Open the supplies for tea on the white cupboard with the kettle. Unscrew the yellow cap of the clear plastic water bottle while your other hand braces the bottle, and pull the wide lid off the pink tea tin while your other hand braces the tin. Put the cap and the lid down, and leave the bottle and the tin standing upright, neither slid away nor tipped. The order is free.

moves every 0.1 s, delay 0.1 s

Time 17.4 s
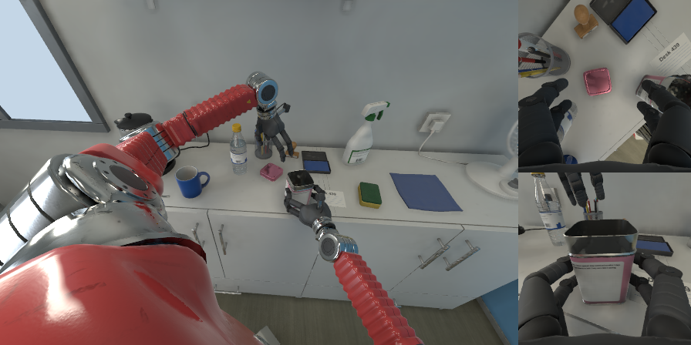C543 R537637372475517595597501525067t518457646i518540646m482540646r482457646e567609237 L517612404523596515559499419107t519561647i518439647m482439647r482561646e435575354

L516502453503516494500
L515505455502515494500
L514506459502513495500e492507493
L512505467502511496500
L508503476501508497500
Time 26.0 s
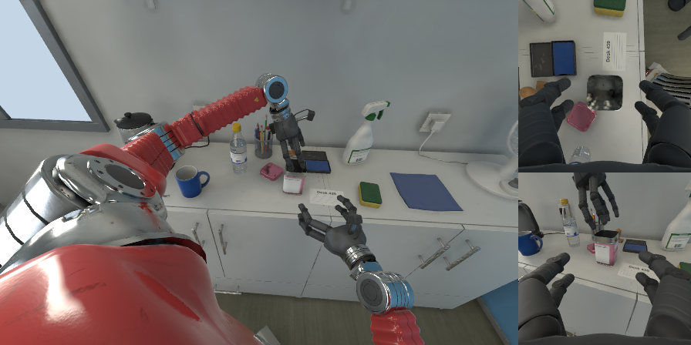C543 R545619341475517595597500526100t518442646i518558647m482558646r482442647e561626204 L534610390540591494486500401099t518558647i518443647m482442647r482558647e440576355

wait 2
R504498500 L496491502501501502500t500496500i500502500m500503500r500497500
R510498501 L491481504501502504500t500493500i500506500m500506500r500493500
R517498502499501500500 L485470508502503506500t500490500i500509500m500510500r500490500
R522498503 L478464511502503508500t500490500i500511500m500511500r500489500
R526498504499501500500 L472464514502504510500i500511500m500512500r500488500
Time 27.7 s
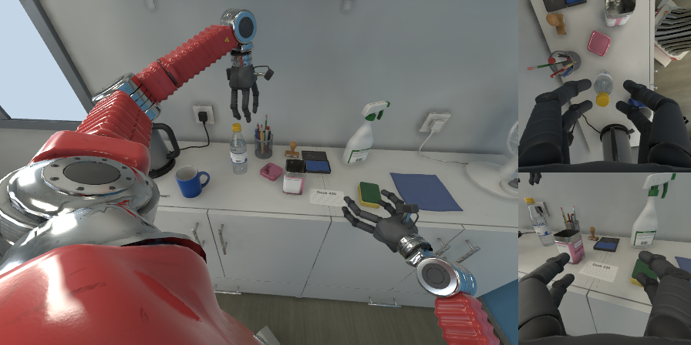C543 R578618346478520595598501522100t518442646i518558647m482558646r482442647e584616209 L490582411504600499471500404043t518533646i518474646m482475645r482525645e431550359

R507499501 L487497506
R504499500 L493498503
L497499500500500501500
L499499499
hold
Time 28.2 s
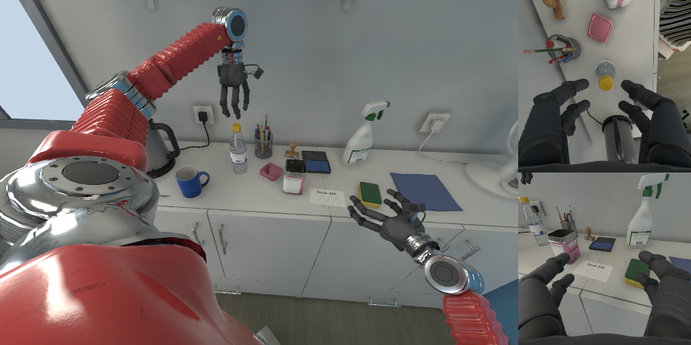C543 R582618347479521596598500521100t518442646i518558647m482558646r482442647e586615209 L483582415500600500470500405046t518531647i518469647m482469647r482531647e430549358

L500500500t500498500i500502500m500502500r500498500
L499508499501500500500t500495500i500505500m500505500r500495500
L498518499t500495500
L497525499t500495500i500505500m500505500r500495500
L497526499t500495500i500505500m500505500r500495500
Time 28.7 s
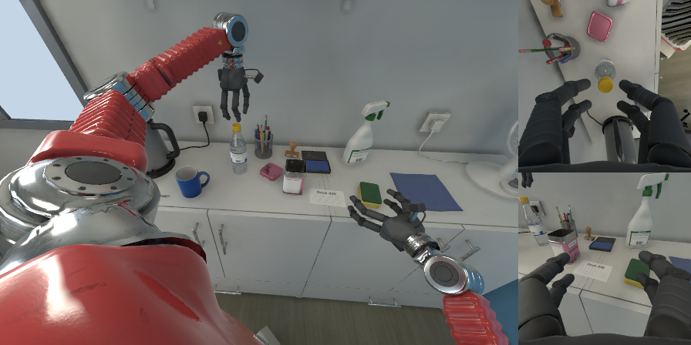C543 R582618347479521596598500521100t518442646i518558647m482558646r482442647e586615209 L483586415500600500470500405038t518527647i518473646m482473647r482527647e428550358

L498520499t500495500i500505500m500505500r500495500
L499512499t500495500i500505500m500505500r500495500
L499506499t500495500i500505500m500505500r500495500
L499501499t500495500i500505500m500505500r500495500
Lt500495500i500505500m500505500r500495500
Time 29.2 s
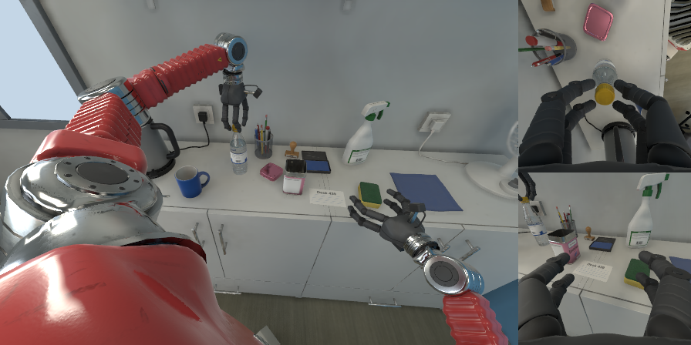C543 R582618347479521596598500521100t518442646i518558647m482558646r482442647e586615209 L482596415500600500470500405024t518520647i518479646m482480647r482520647e426551356

Lt500495500i500505500m500505500r500495500
Lt500495500i500505500m500505500r500495500
Lt500495500i500505500m500505500r500495500
Lt500495500i500505500m500506500r500495500
Lt500499500i500505500m500501500r500497500
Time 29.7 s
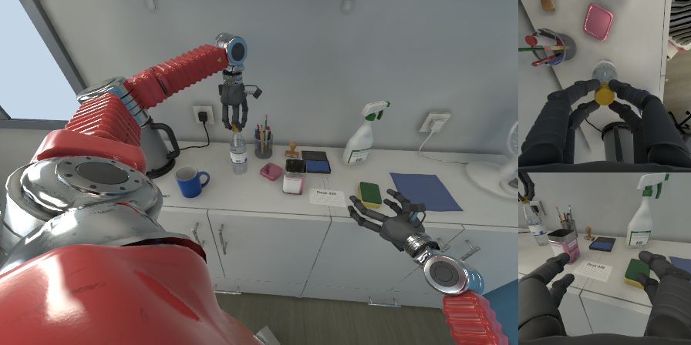C543 R582618347479521596598500521100t518442646i518558647m482558646r482442647e586615209 L482596414500600500470500405009t518512647i518487647m482486647r482514647e425551356

Lt500498499i500503499m500505498r500496498
Lt500492496i500510495m500512494r500489495
Lt500487494i500517491m500519491r500482491
Lt500486493i500519490m500521490r500480490
Lt500488494i500517492m500519491r500481491
Li500517492m500519491
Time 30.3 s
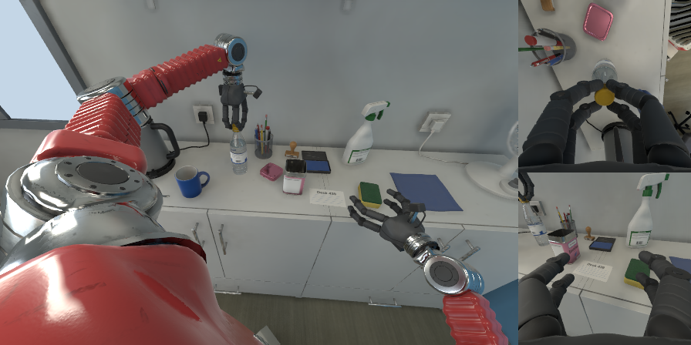C543 R582618347479521596598500521100t518442646i518558647m482558646r482442647e586615209 L482596414500600500470500405002t519508645i518491645m482489646r482511646e425551356

hold
hold
hold
hold
L500496499
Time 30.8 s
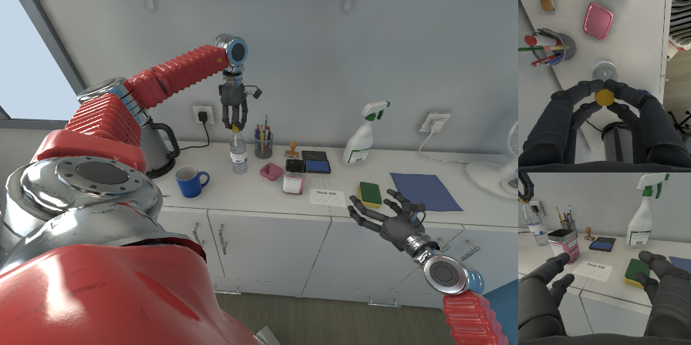C543 R582618347479521596598500521100t518442646i518558647m482558646r482442647e586615209 L482596414500600500470500405000t519507645i518492645m482490646r482511646e426551356

hold
hold
hold
hold
hold
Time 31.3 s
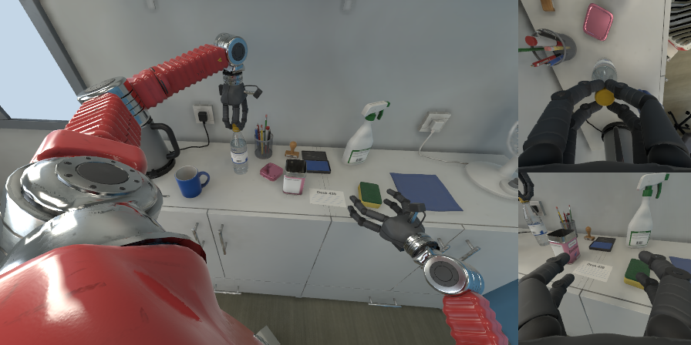C543 R582618347479521596598500521100t518442646i518558647m482558646r482442647e586615209 L482596414500600500470500405000t519507645i518492645m482490646r482511646e426551356

hold
hold
hold
L500490499
L500483497
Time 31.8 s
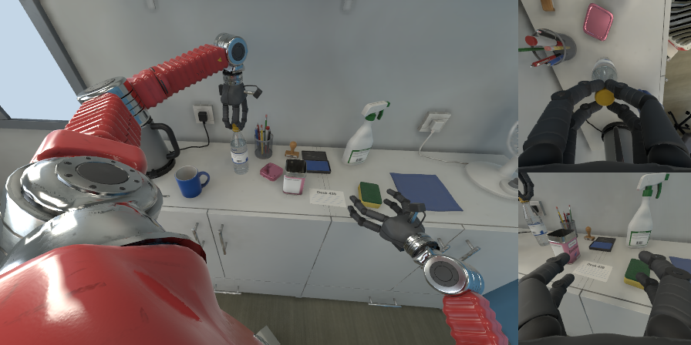C543 R582618347479521596598500521100t518442646i518558647m482558646r482442647e586615209 L482596414500600500470500405000t519507645i518492645m482490646r482511646e426551356

L501477489501501500500
L503475478500503500500
L506482465500504500500
L508492456500505500500
L510497452499506500500
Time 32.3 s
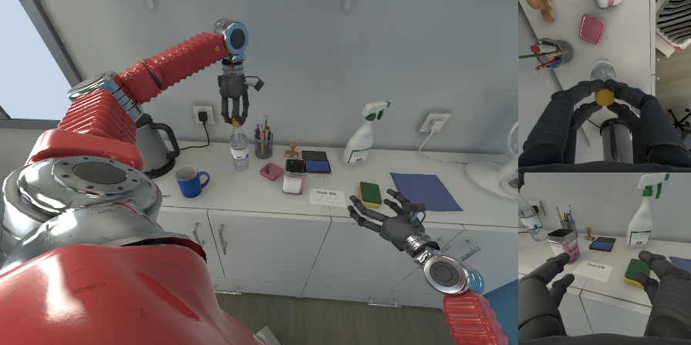C543 R582618347479521596598500521100t518442646i518558647m482558646r482442647e586615209 L484587403500600501466501406000t519507645i518492645m482490646r482511646e420546353

L512497453499506499500
L518498456499507499500
L525498459499508500500
L532498464499509500500
L536498468499509500500
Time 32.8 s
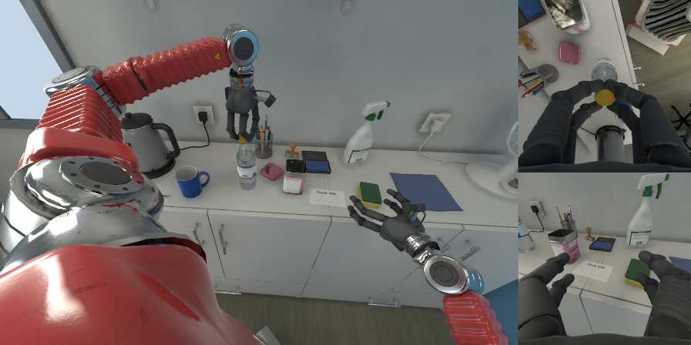C543 R582618347479521596598500521100t518442646i518558647m482558646r482442647e586615209 L493587382500600501455501411000t519507645i518492645m482490646r482511646e418545353

L538498472499509499500
L540497476500510499500e536514514
L543497478500510500500e541505515
L544497480500510500500e541497514
L545498482500510499500e539494511
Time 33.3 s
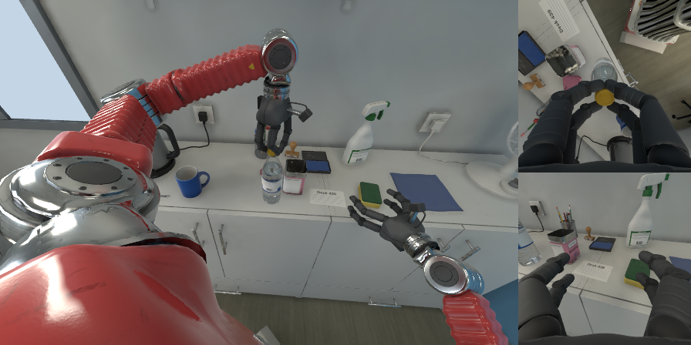C543 R582618347479521596598500521100t518442646i518558647m482558646r482442647e586615209 L516587366500600501438500421000t519507645i518492645m482490646r482511646e441553362

L545498485500510499500e542493509
L545497489500510500500e543491507
L547498492500510500500e543486506
L547497498500509499500e542487503
L545497504500508499500e542493500
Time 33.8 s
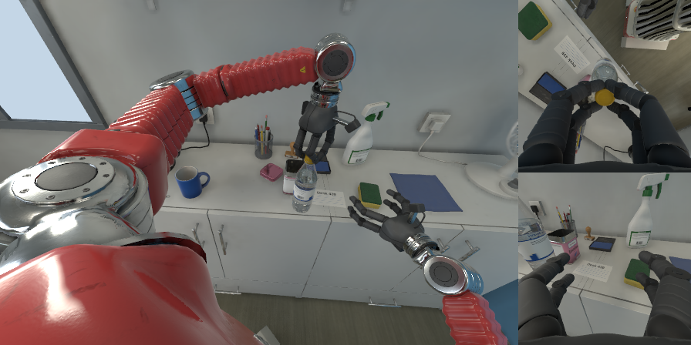C543 R582618347479521596598500521100t518442646i518558647m482558646r482442647e586615209 L539587361500600500426500433000t519507645i518492645m482490646r482511646e460548365

Re502497500 L545496511500508499500
L543497517500507499500
L540497522501506499500
L536499524501505499500
L531500523501505499500
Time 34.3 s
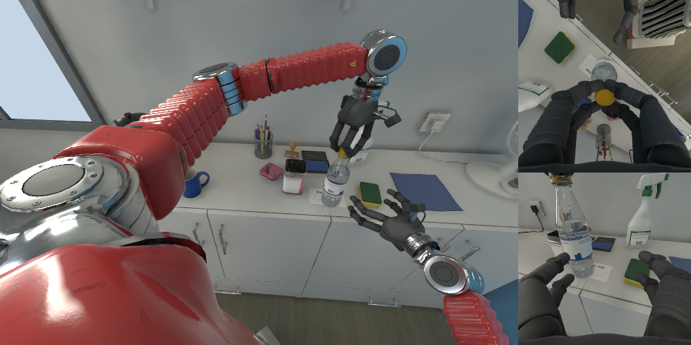C543 R582618347479521596598500521100t518442646i518558647m482558646r482442647e586615209 L563587368500600500417500444000t519507645i518492645m482490646r482511646e483545363

L526504519501504499500
L517511512
L507516506500501499500
L501515502
L499509500
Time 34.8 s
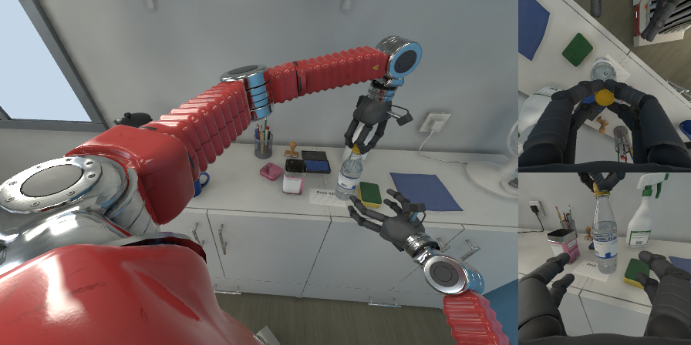C543 R582618347479521596598500521100t518442646i518558647m482558646r482442647e586615209 L575593377500600500414500449000t519507645i518492645m482490646r482511646e496546359

L499503499501500500500
hold
R499498499
hold
hold
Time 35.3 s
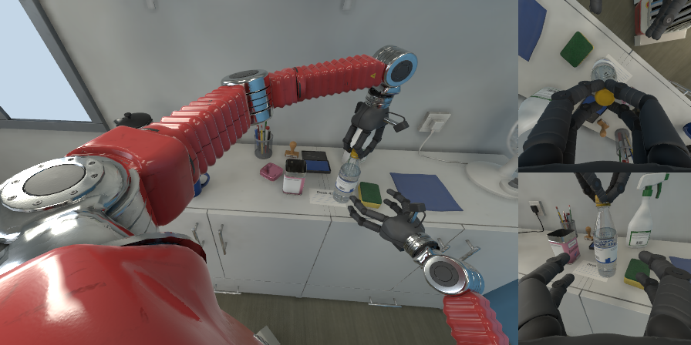C543 R582618347479521596598500521100t518442646i518558647m482558646r482442647e586615209 L576596377500600500414500449000t519507645i518492645m482490646r482511646e496547359

hold
hold
hold
hold
R497500508t500506500i500496500m500496500r500504500
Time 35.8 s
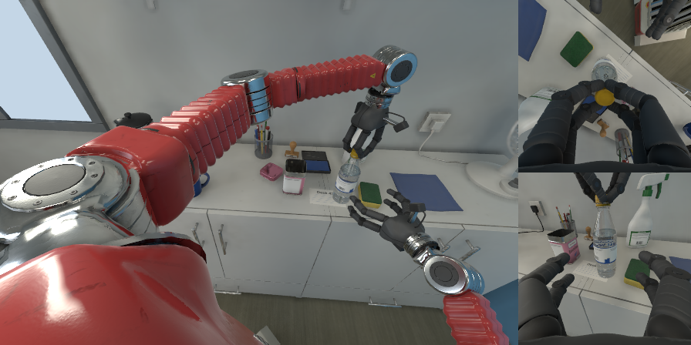C543 R582618347479521596598500521100t518442646i518558647m482558646r482442647e586615209 L576596377500600500414501449000t519507644i518492645m482490646r482511646e496547359

R495502518t500507500i500495500m500494500r500505500
R492504530i500495500r500505500 L499498499
R490507537t500502500i500495500m500494500r500505500
R490507538i500495500m500494500r500505500
R491507534t500501500i500495500m500494500r500505500
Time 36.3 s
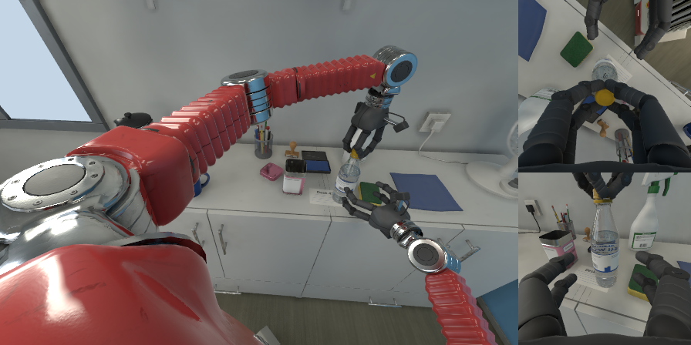C543 R579621359479521596598500521088t518449646i518552646m482552646r482447646e584611221 L576596377500600501414501449000t519507644i518492645m482490646r482511646e496547359

R493505530t500502500i500495500m500494500r500505500
R494503524t500503500i500495500m500494500r500505500
R496502517t500504500i500495500m500494500r500505500
R497501511t500504500i500495500m500495500r500505500
R498500505t500504500i500495500m500495500r500505500
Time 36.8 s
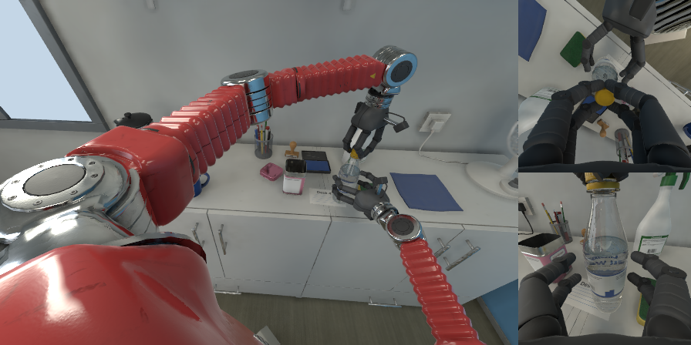C543 R576624374479521596598500521076t518452646i518545646m482542646r482455646e577604237 L576596377500600500414501449000t519507644i518492645m482490646r482511646e496547359

Rt500504500i500495500m500495500r500505500
Rt500504500i500495500m500499500r500505500
Rt500505500i500495500r500505500
Rt500505500i500495500m500501500r500505500
Rt500505500i500501500r500505500
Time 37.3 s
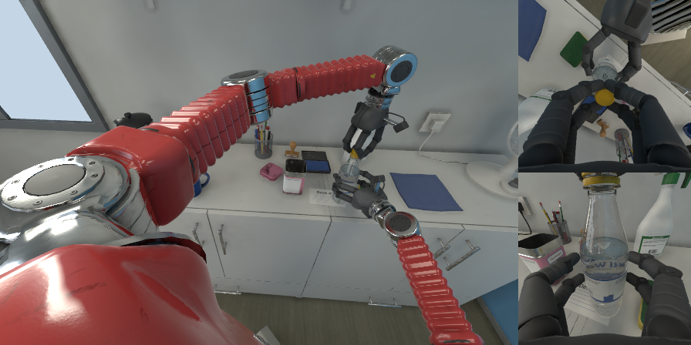C543 R576625375479521596598500521065t518458646i518539646m482540646r482461646e577604238 L576596377500600500414500449000t519507644i518492645m482490646r482511646e496547359

Rt500505500i500501500r500500501 L499497499
Rt500505500r500499500
Rt500505500r500499500
Rt500501500i500499500m500499500r500501499
Rt500511498i500482497m500482498r500518497
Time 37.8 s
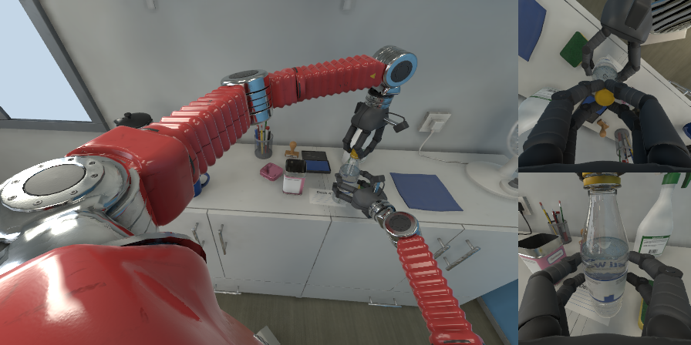C543 R575625375479521596598500521060t518464647i518540647m482540646r482462647e577604238 L576596377500600500414500449000t519507644i518492645m482490646r482511646e496547359

Rt500522494i500465491m500466491r500534490
Rt500531489i500455484m500456484r500543483
Rt500530490m500458485
Ri500459485r500541484
Rr500540485
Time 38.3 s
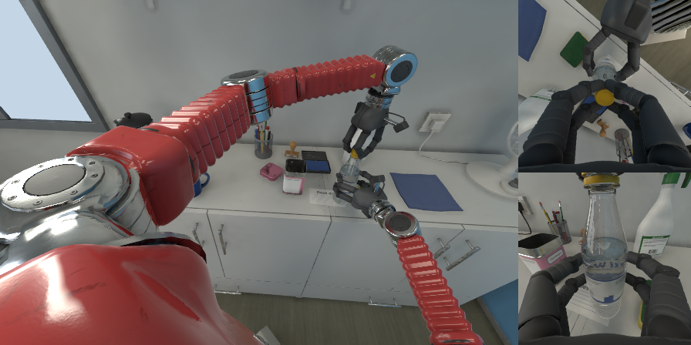C543 R576625375479521596598500521052t518467646i518535646m482535646r482467646e577604238 L576596377500600500414500449000t519506644i518492645m482490646r482511646e496547359

hold
R500498499500500501500
L499497499500496500500
L499497499500489500500
L499497499500480500500
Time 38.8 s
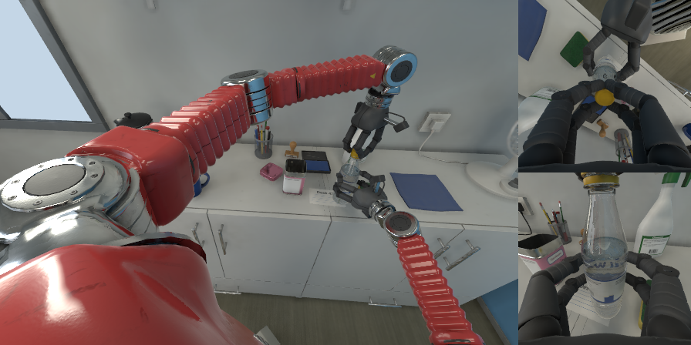C543 R576625375479521596598500521052t518468646i518535646m482536646r482467646e577603238 L576596377500600500415500447000t519506644i518492645m482490646r482511646e496547359

R499498499500500500500 L499497499500472500500
L499497499500466500500
L499497499500460499500
R500498499 L499496499500454499500
L499496500500449500500
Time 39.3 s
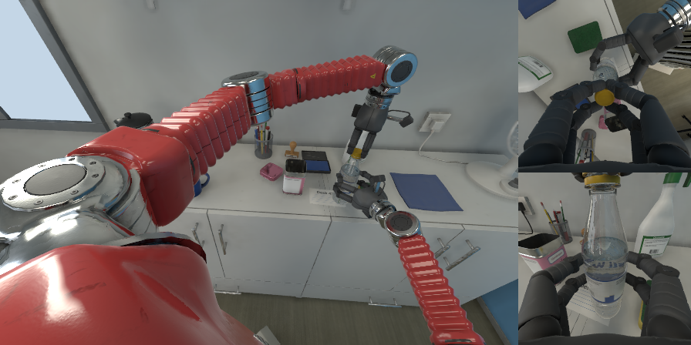C543 R575625375478521595597500522051t518468646i518535646m482536646r482467646e577603238 L576596377501600500461500408000t519507645i518494644m482490646r482508645e495548359

L499497499500447500500
L499497499500446500500
L499497499500447500500
L499497499500448500500
L499497499501447500500
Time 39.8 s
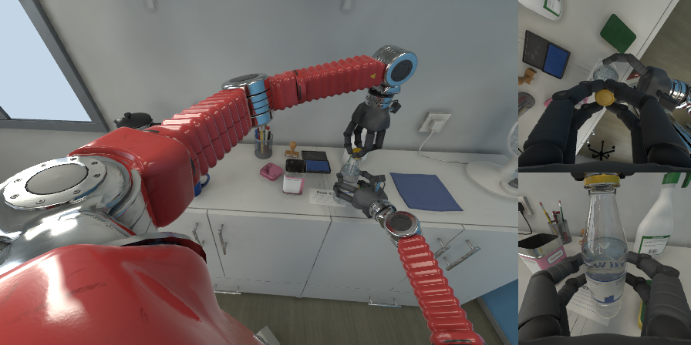C543 R576625375479521595598500522051t518468646i518535646m482536646r482467646e577603238 L576596377500600500546500411000t520507644i518493645m482491645r482509645e496549359

L499497499501448500500e501508498
L499497499500448499500
L499497499500448499500
L499497499501447500500
L499497499501449500500
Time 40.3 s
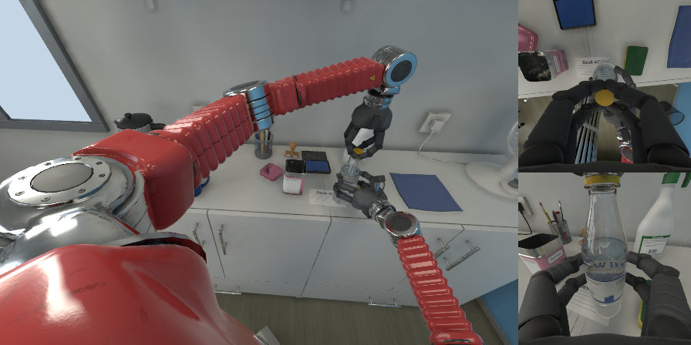C543 R576625375479521595598500521051t518468646i518535646m482536646r482467646e577603238 L576596377501600500599499490000t520507644i518493645m482491645r482509645e497553358

L499497499500448500500
L499497500500447500500
L499497500500448500500
L499497499500447500500
L499497499500448500500
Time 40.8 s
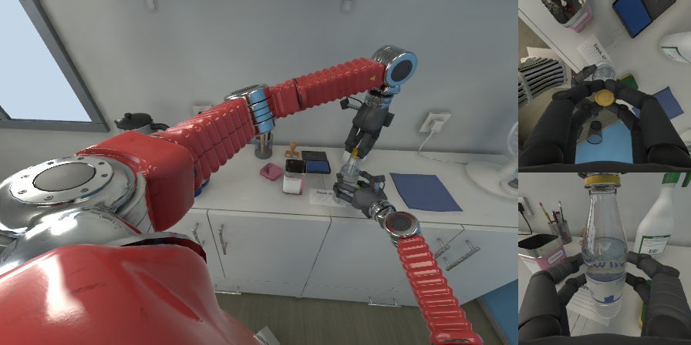C543 R576625375479521595598501521051t518468646i518535646m482536646r482467646e577603238 L576596377501600500557500582000t520507644i518493645m482491645r482509645e497555357

L499497499501447500500
L499497499500448501500
L499497499500448500500
L499497499500448500500
L499497499500447500500
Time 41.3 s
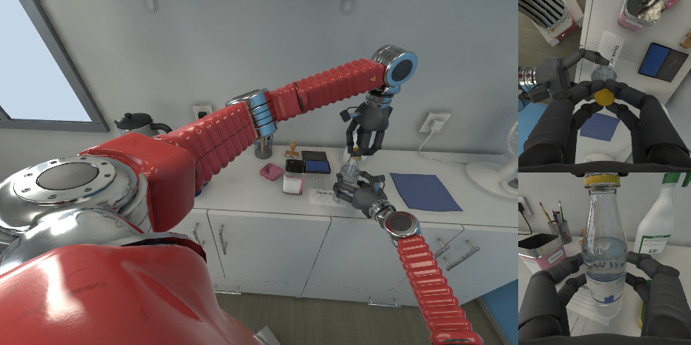C543 R576625375479521595598500521051t518468646i518535646m482536646r482467646e577603238 L576596377501600500473500596000t520507644i518493645m482491645r482509645e498557357

L499497499500447500500
L499497499500447500500
L499498499500454500500
L499499499500466500500
L499496499500479500500
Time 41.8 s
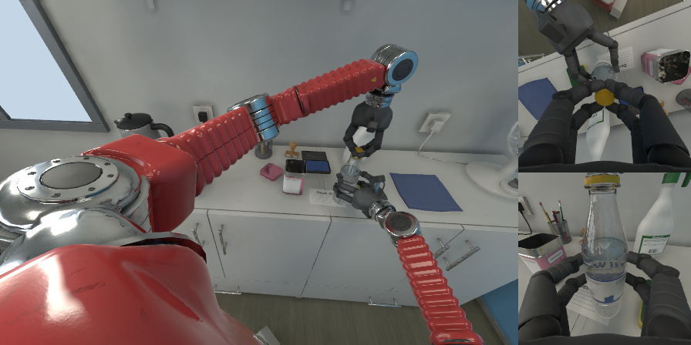C543 R576625375479521595598500521051t518468646i518535646m482536646r482467646e577603238 L576595377501600501406500535000t520506644i518493645m482492645r482509645e499559356

L499492499500491500500
L499488500
L499484500
L499484499
L499486499
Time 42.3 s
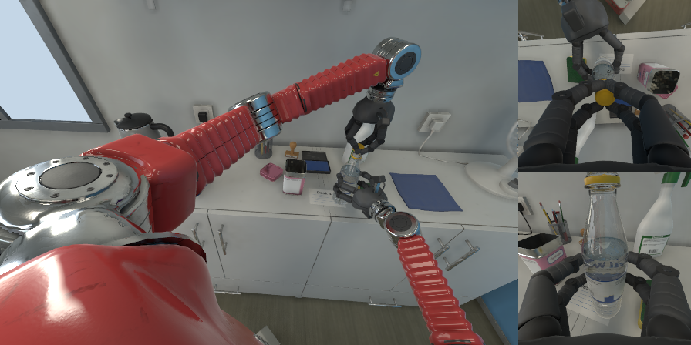C543 R576625375479521595598500521051t518468646i518535646m482536646r482467646e577603238 L575591377500600501401500516000t520506644i518493645m482492645r482509645e500558356

L499490499
hold
L499497499
hold
hold
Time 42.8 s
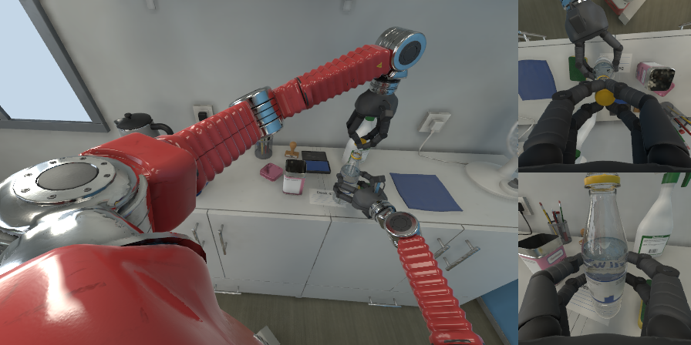C543 R576625375479521595598501521051t518468646i518535646m482536646r482467646e577603238 L575587377500600500401500516000t520506644i518493645m482492645r482509645e500556356

Rt500514497i500478495m500478495r500521495 L488498499500502500500e486497507
R499498499500499500500t500501500i500499500m500499500r500501500 L475498499500504500500e471496513
Rt500499500i500501500m500501500r500499500 L460498501500506500500e456492517
L450500501500507500500e445487518
Rt500500499i500499500m500499500r500501500 L446500500499508500500e439486514
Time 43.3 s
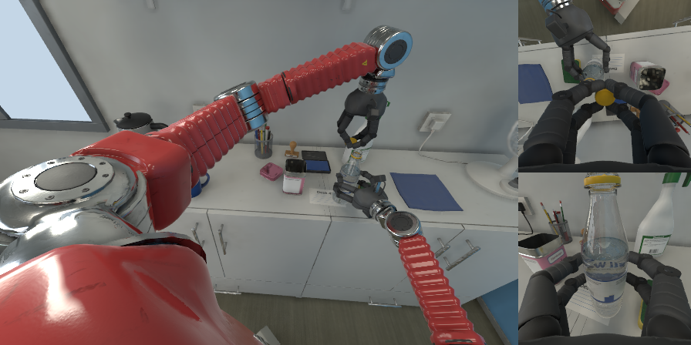C543 R576625375478521595598501522057t518466646i518538646m482538646r482465646e577603238 L566587377500600501402500522000t520506644i518493645m482492645r482509645e489553361

Ri500499500m500499500r500501500 L445499500499509500500e441489509
Rt500496500i500502500m500503500r500497500 L445498501499509500500e444494504
Rt500491501i500507500m500507500r500491500 L444499501499508500500e446498500
Rt500486501i500511500m500512500r500486500 L443500501499509500500
R500498498t500487501i500512500m500512501r500486501 L445502500500510500500
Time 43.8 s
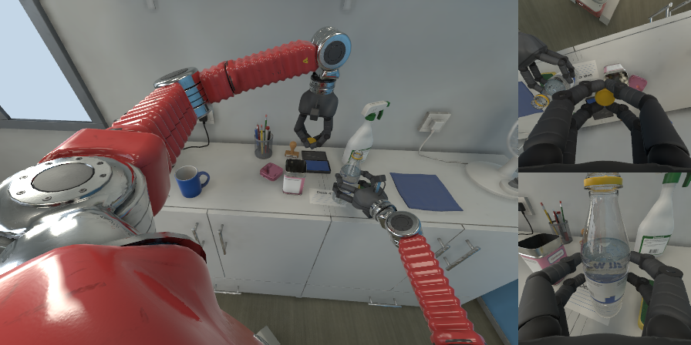C543 R576624375478521595598501522064t518461646i518541647m482542646r482462646e577603238 L536587378501600501407501536000t520506644i518493645m482492645r482509645e457549365

R502496490t500489500i500511500m500511500r500488500 L446510500500511501500
R504494478500501500500t500490500i500510500m500510500r500490500 L451519500499513501500
R507492464i500506500m500506500 L458530501499515501500
R509489454m500503500 L467539500500516500500
R510488451t500499500 L479546500500515500500
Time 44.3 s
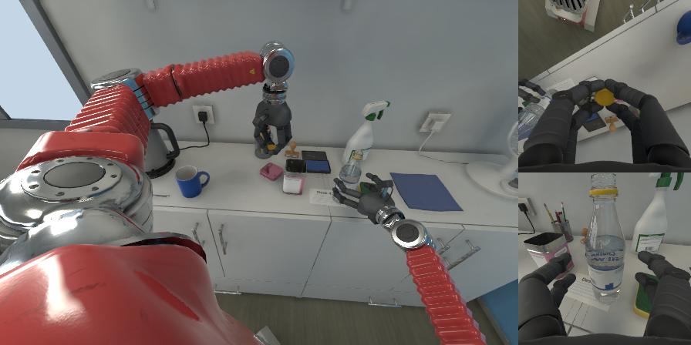C543 R578622364479521595598500521099t518442647i518558647m482558647r482443647e584610223 L508599378501600500419500559000t520506644i518493645m482492645r482509645e427548357

R510488450e515513451 L488551500500515500500
R510487450 L495553500500514500500
R510487452 L499552499500514500500
R509489457 L500551499500513500500
R507491465 L499545500501511500500
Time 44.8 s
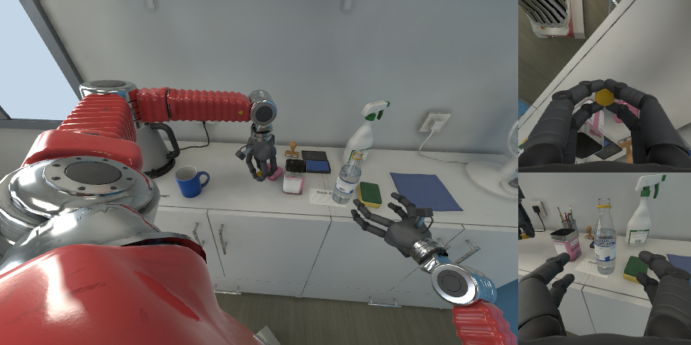C543 R584616338480521595598501521100t518442647i518558647m482558647r482442647e590615199 L504627378500600499439501579000t520506644i518493645m482492645r482510645e426554356

R505493475 L499539500501509500500
R503495483 L499530499500506499500
R501497491 L500522499500503499500
L499514500
L500506500
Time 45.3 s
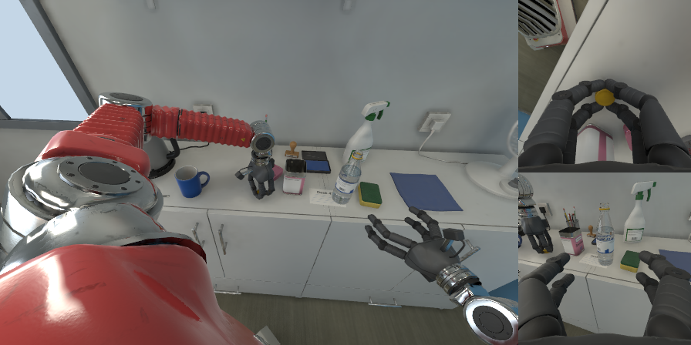C543 R586614327479521595598501521100t518442647i518558647m482558647r482442647e592615191 L504644378501600500449501586000t520506644i518493645m482492645r482510645e429558356

L500501499
hold
hold
L499499500500501500500
hold
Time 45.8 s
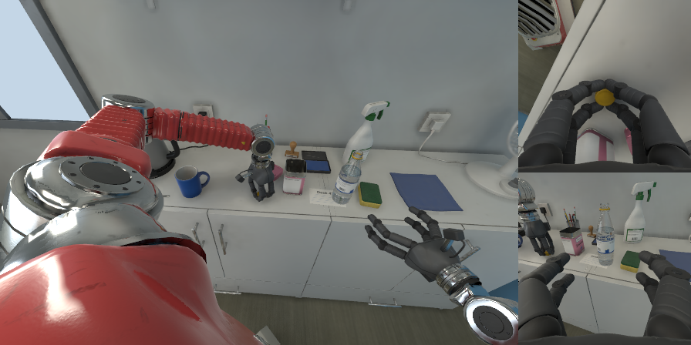C543 R586614328479521595598501521100t518442647i518558647m482558647r482442647e592615191 L504646378501600500449501586000t520506644i518493645m482492645r482510645e429559356

Lt499491496i500509496m500497500r500503500
hold
Lm500497500r500503500
Lm500496499r500503499
Lr500503499
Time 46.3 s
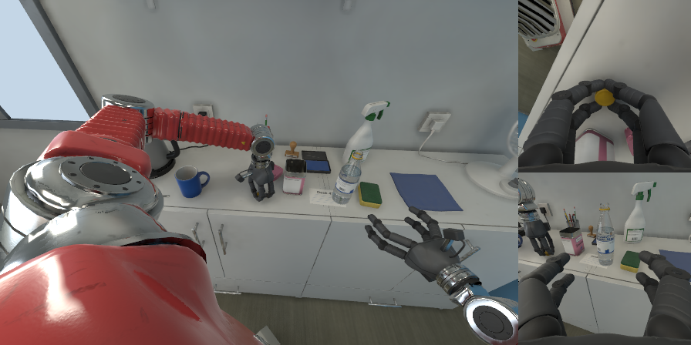C543 R586614328479521595598501521100t518442647i518558647m482558647r482442647e592615191 L503647378501600500449501586000t520505644i518493645m482489645r482512645e429559356

Lm500497499r500503499
Li500507497m500497499r500503499
Lm500496499r500504500
Lr500504500
Lm500495500r500505500
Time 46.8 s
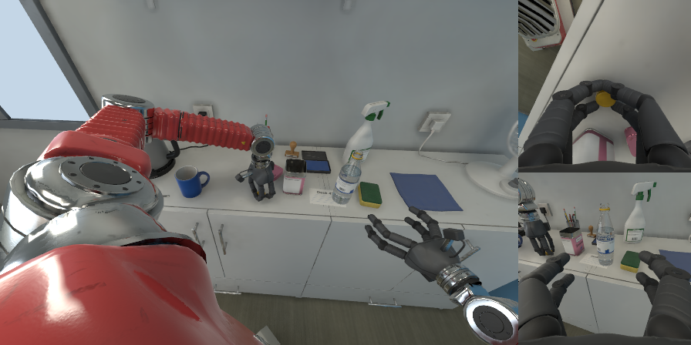C543 R586614328479521595598501521100t518442647i518558647m482558647r482442647e592615191 L503646378501600500449501586000t519501642i518493645m482483644r482519645e429559356

Lm500494501r500505500
Lm500494501r500505500
Lm500494501r500506500
Lm500493501r500507501
Lm500493501
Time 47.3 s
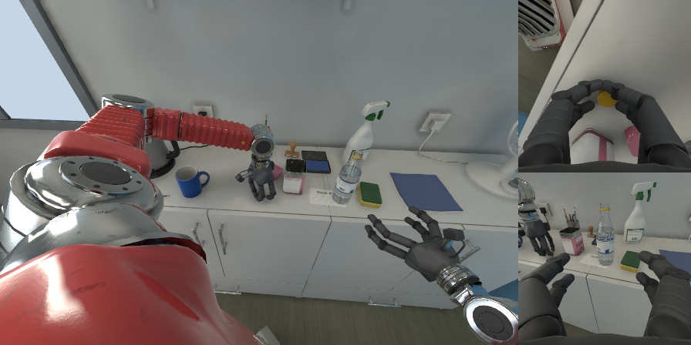C543 R586614328479521595598501521100t518442647i518558647m482558647r482442647e592615191 L503646378501600500449501586000t519502643i518491646m482476645r482526645e429559356

L501499500m500494501r500503501
Lr500502501
hold
hold
L499499500500499500500t499519504i500488501m500510501r500488501
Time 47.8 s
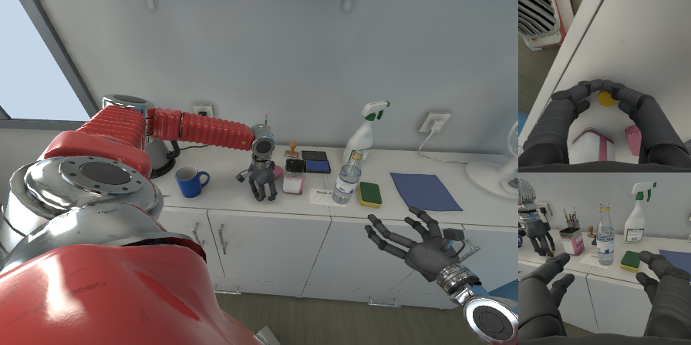C543 R586614328479521595598501521100t518442647i518558647m482558647r482442647e592615191 L504646378501600500449501586000t519502643i518491646m482469646r482530646e429559356

Lt499523504i500484501m500507501r500490501
Lt500524503i500481501m500502500r500494500
Lt500516501i500484501m500494500r500503500
L500500499t500512500i500487500m500490500r500510500
Lt500511500i500487500m500489500r500516500
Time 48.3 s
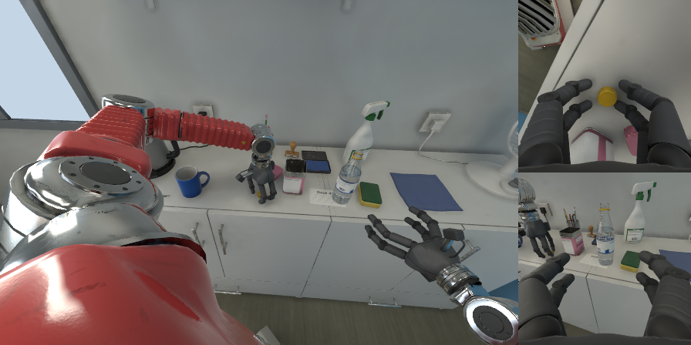C543 R586614328479521595598501521100t518442647i518558647m482558647r482442647e592615191 L504646379501600500448500586041t518529647i518473647m482472647r482524647e429559356

Lt500511500i500484500m500488500r500521500
Lt500511500i500486500m500488500r500524499
Lt500511500i500487500m500488500r500524498
L499498500t500511500i500488500m500488500r500524497
L499489499500501499500t500512500i500486499m500486500r500514499
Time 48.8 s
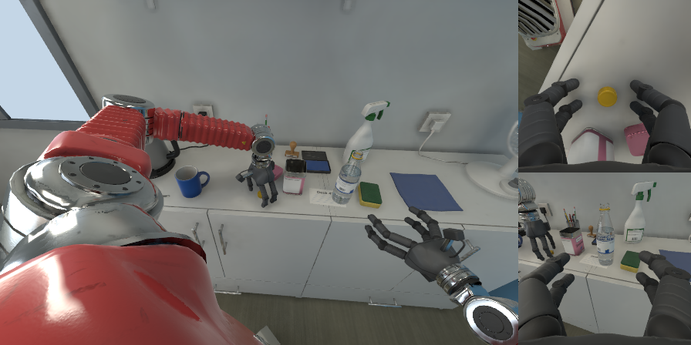C543 R586614328479521595598501521100t518442647i518558647m482558647r482442647e592615191 L504646378501600500449501586077t518546647i518454647m482455647r482553646e429559356

L500476499501501497500t500510500i500488499m500488500r500504501
L502462498503502494500i500494500m500493500r500497502
L504451496504502491500
L507448492505503488500r500497501
L511448490506504485500i500501500
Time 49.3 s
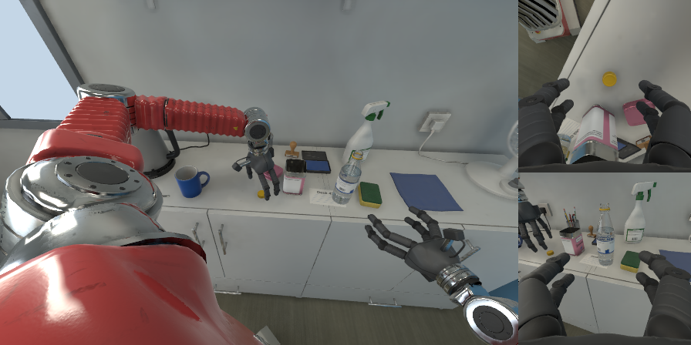C543 R586614328479521595598501521100t518442647i518558647m482558647r482442647e592615191 L505629377511599505451502587101t518557647i518441647m482442647r482559646e423553354

L514451490507504484500
L516454490507504483500
L520465491506504483500
L525476493506504483500
L531486495507504483500
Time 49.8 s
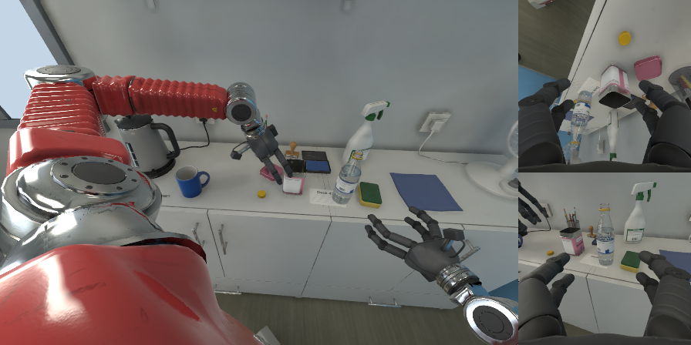C543 R586614328479521595598501521100t518442647i518558647m482558647r482442647e592615191 L515606373541590515459504591100t518558647i518442647m482442647r482558647e412542349

L536494496507504483500
L539502497507504483500
L541507499508504483500
L543512500508503483500
L542516499507503484500
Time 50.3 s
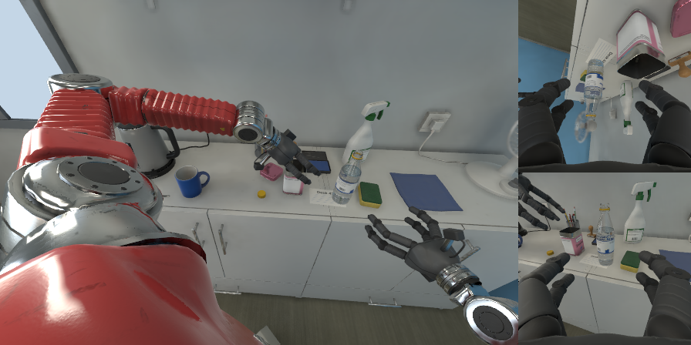C543 R586614328479521595598501521100t518442647i518558647m482558647r482442647e592615191 L537605372568570522467502594100t518558647i518442647m482442647r482558647e416547351

L538517499506503486500
L533516500505503488500e521526506
L525512500504502491500e517520504
L516508500503501494500e511517501
L507503500501500497500
